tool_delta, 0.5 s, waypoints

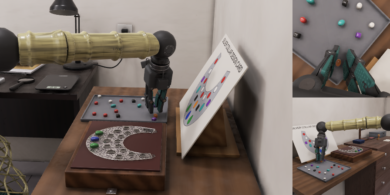R 30 495 1258, -9 96 25, 94 0 34, 21. Base. Camera 1380, 0 35 94, 100 -1 0

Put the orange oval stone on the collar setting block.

R497500512500500501500 B500500500
